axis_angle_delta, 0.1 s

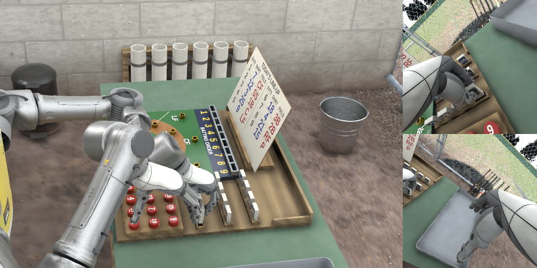R 494 -302 1189, 0 0 -100, 100 0 0, 104, tips 9 -10 133, 25 112 135, 7 113 135, -11 113 131. L 641 -10 921, 0 0 -100, -100 0 0, 7, tips 17 -40 134, 26 -63 135, 7 -63 135, -11 -44 66. Base. Camera 363 -1216 2039, 18 80 -57, 98 -18 5

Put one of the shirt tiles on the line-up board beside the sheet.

right position: 0.0 0.0 0.0; rotation: -0.55 -0.84 -0.01 0.1
left position: 0.4 1.3 3.8; rotation: -0.27 -0.96 0.10 0.2; gripper: 0.0; thumb: 0.2 -2.0 -0.8; index: -0.2 1.0 -0.4; middle: -0.1 0.8 -0.4; ring: 0.0 -0.1 -0.3
base: 0.0 0.0 0.0
